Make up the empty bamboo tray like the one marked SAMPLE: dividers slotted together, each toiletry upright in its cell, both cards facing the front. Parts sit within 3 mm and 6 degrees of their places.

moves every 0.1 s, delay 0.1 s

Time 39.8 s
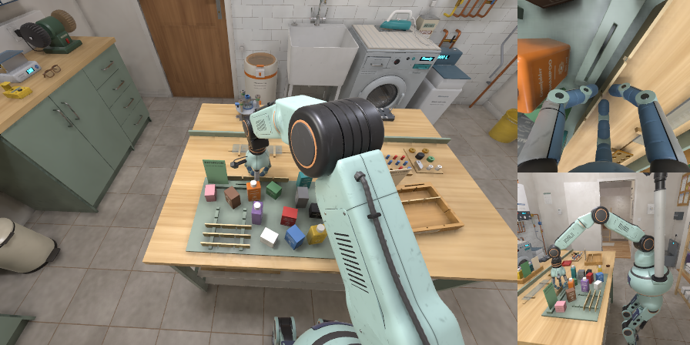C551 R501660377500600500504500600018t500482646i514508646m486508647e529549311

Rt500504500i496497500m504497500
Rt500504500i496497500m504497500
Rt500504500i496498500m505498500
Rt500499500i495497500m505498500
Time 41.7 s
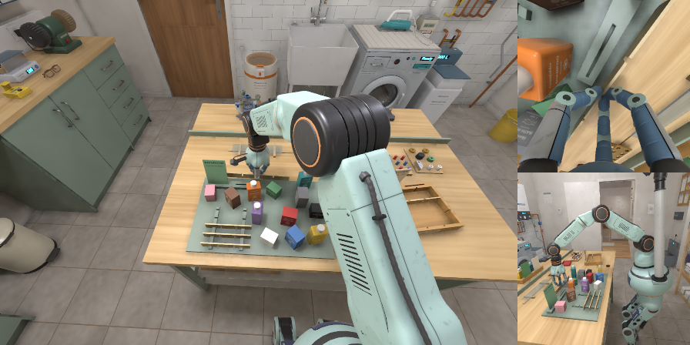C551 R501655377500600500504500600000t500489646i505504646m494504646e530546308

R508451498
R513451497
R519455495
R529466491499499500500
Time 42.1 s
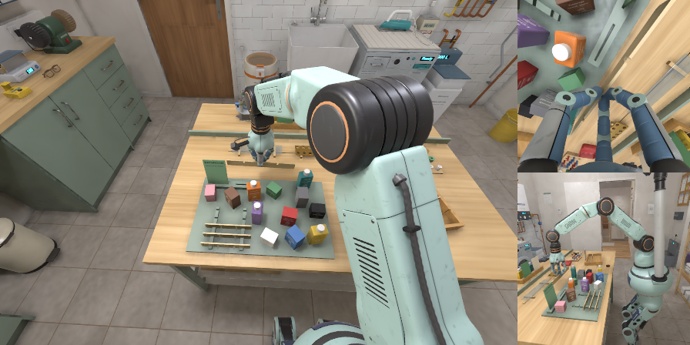C551 R505635376500600500504500600000t500489646i505504646m494504646e534536302

R539476489
R546488487500498499500
R550498486500498499500
R551504485500498500500
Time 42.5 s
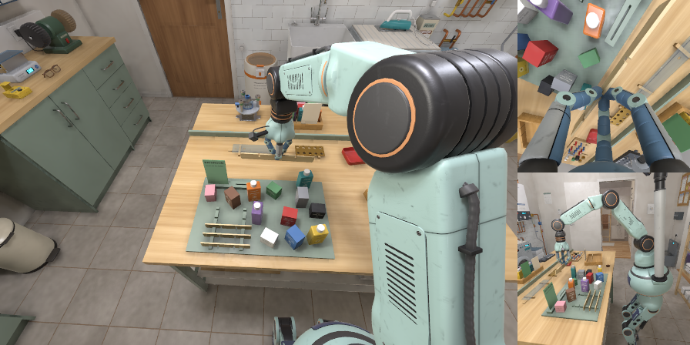C551 R520624372500600500502500600000t500489646i505504646m494504646e542527294

R551506486499498500500
R551507486499498499500
R550507486500498499500
R550506485
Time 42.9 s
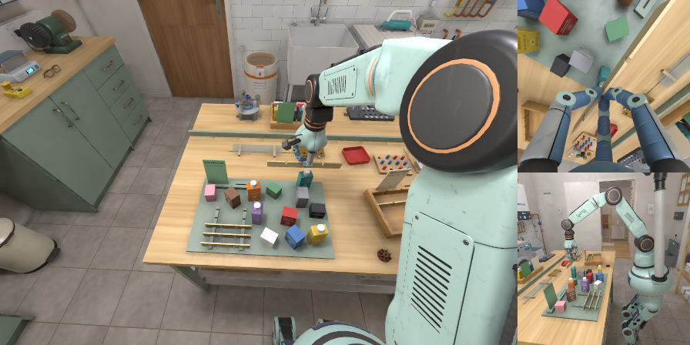C551 R543626365499600500499500600000t500489646i505504646m494504646e552522289

R550506485500499499500
R551507486499498499500
R549507486499498500500
R551507485500498500500
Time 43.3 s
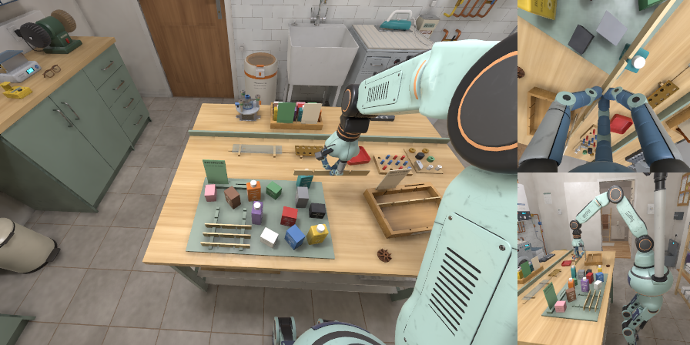C551 R565629359500600500497500600000t500489646i505504646m494504646e559519286

R552507485500498499500
R550508485
R549508487500498499500
R551509486
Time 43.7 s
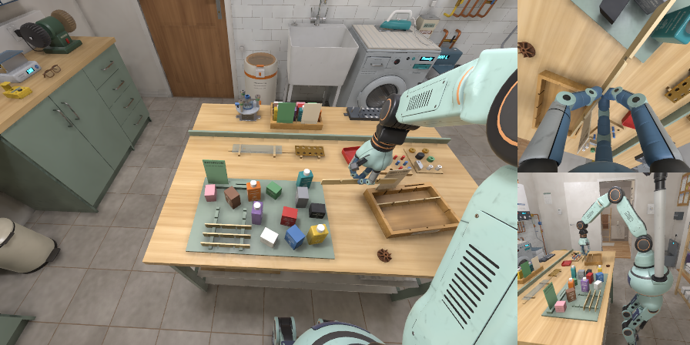C551 R587632353499600500494500600000t500489646i505504646m494504646e567519285

R550511486500498499500
R549512486
R549512486500498500500
R550514486499498500500
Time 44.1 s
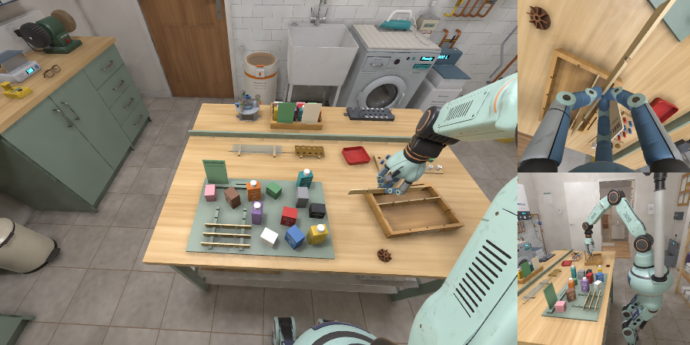C551 R609637347500600501491499600000t500489646i505504646m494504646e576522285

R549515486499498499500
R547516487
R545517487500499499500
R534518490
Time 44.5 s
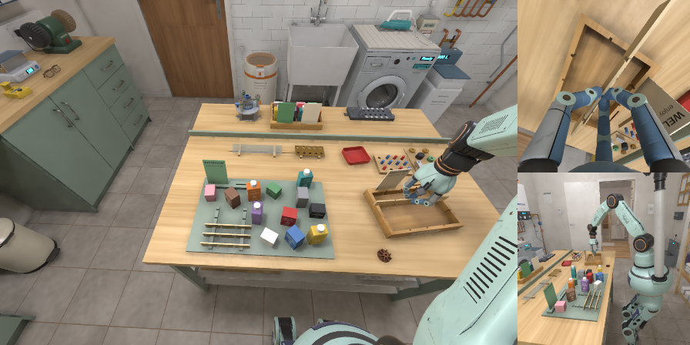C551 R630643341500600500489500599000t500489646i505504646m494504646e588527287

R521518494500499499500
R509513497
hold
R500500500500500500500
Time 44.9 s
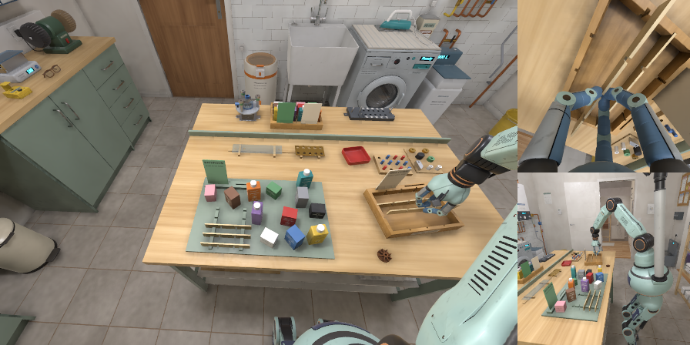C551 R641650338500600500487500599000t500489646i505504646m494504646e595532289

hold
hold
hold
R500504500498499500500
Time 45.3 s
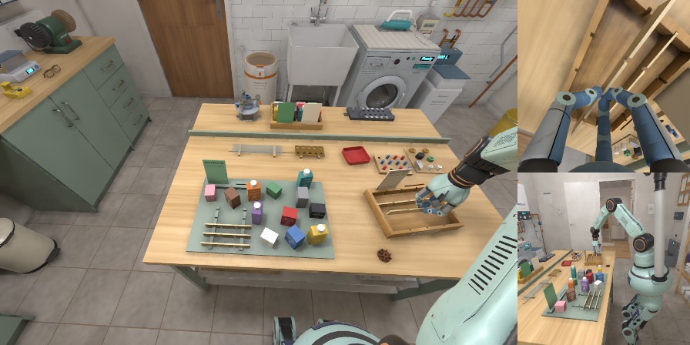C551 R641650338500600500487500599000t500489646i505504646m494504646e595532289

R500507501497498499500
R500509501497498499500
R500509500498499500500
R500512500
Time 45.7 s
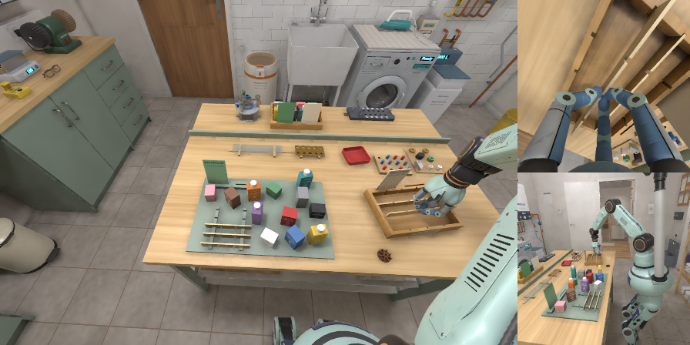C551 R641653338501600496485504599000t500489646i505504646m494504646e595534291

R500514500
R500515500
R500513500
R500507501
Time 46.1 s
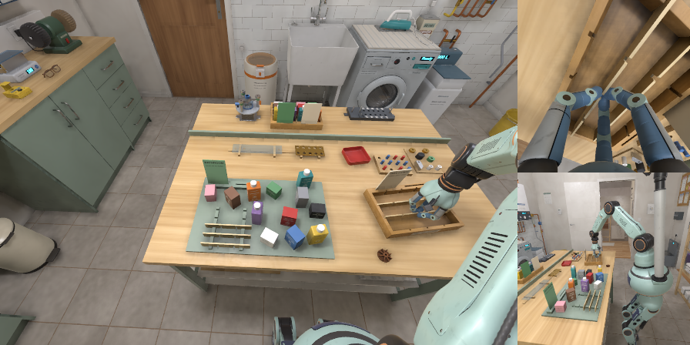C551 R641659338500600496485504599000t500489646i505504646m494504646e597537293

R500503500
hold
hold
Rt500512494i487492491m514492491
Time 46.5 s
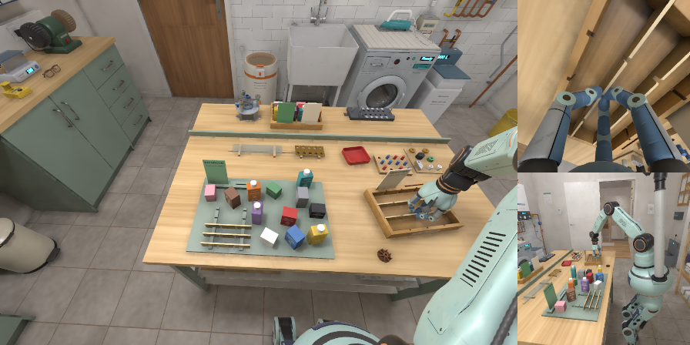C551 R641661338500600496485504599000t500489646i505504646m494504646e598538294

Rt500504498i495497497m505497497
R500500501t500499500i501500500m499500500
Rt500497500i503501500m497501500
Rt500496500i504502500m496502500
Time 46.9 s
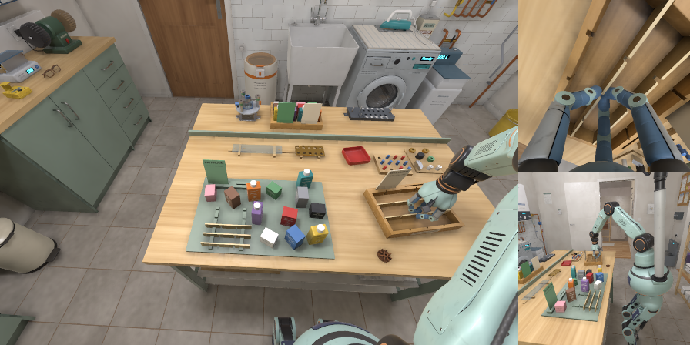C551 R641661338501600496485504599003t500487647i507505646m493504646e598538294

Rt500491499i509505500m491505500
Ri509505500
Rt500497500
Rm497502501
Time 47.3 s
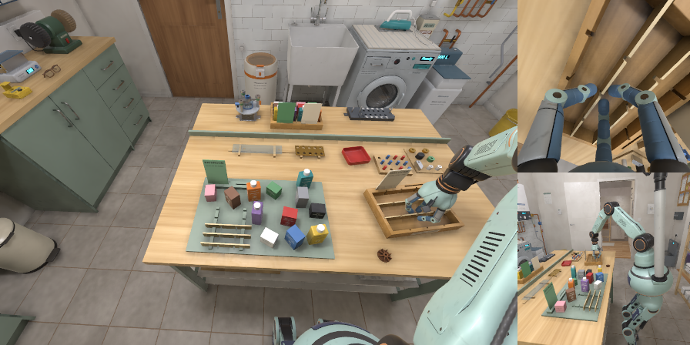C551 R641661338501600496485504599021t500479646i515509646m485509646e598539294

hold
hold
Rm499500500
hold
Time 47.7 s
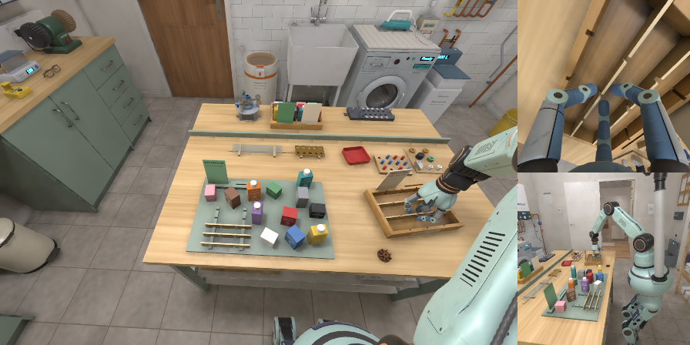C551 R641661338501600496485504599023t500480647i517510646m483510647e598539294

R500500501
hold
hold
hold
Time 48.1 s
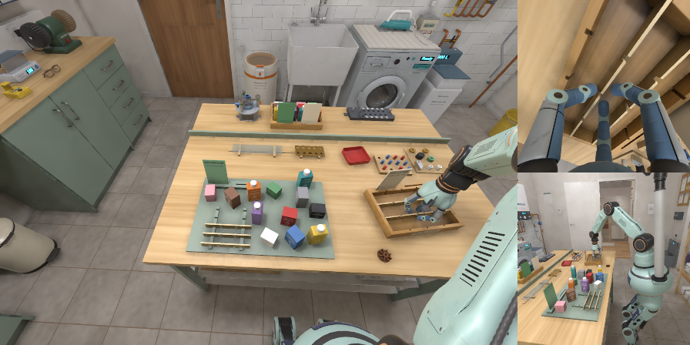C551 R641661339501600496485504599024t500480647i517510646m483510647e598539294

R499492500t500496500i504502500m496502500
R499484499
R494478498m497502500
R486475498
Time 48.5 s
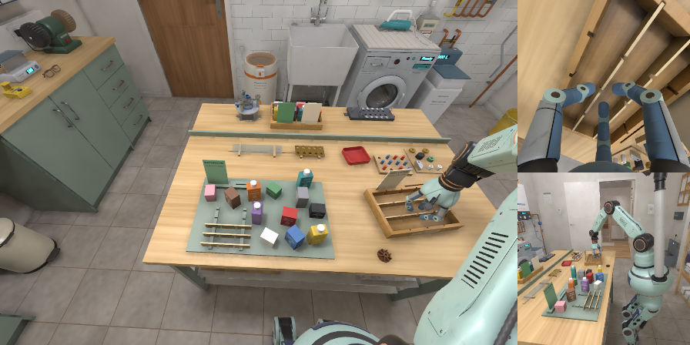C551 R641656338501600496485504599031t500477647i520512646m480511647e597537293

R471477496500501500500
R459480493
R453483492500501500500
R450484491500502501500
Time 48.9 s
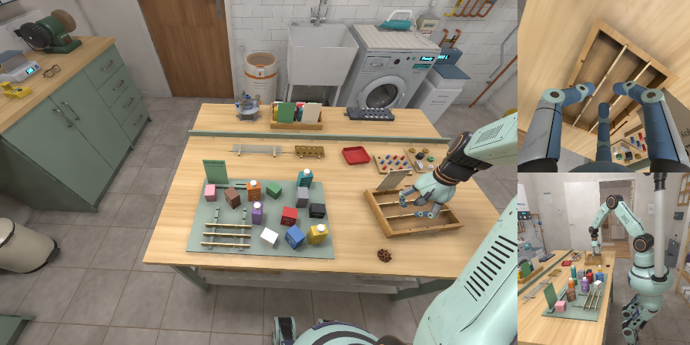C551 R627647336501600496486504599032t500476647i521512646m479512647e588527288

R448485491500502501500
R448486491500502501500
R449487492500502501500
R448488492501502501500
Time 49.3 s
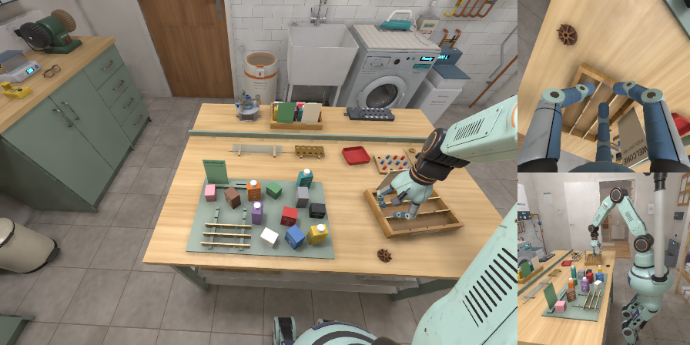C551 R604640332501600497489503599032t500476647i521512646m479512647e575518280

R449490492501502501500
R448491491500502501500
R447492491500502501500
R447493492500502501500
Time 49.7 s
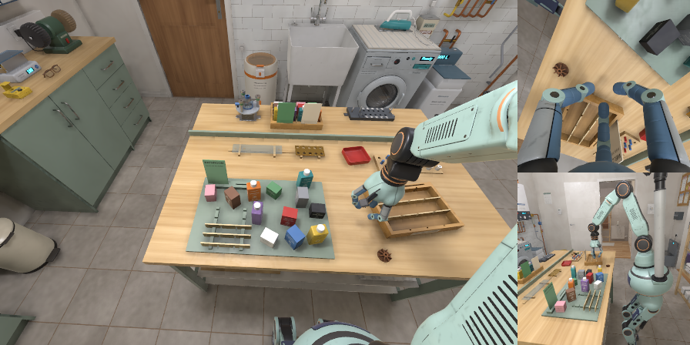C551 R582636328501600498492503600032t500476647i521512646m479512647e564512272

R447494492500502501500
R447494492500502501500
R446494492
R447497492500502501500
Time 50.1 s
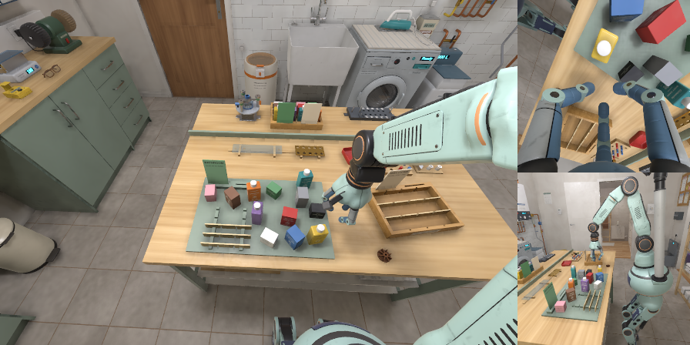C551 R558633324501600498495502600032t500476647i521512646m479512647e557509264

R448501492
R448506492500502501500
R447510492501502501500
R446512492
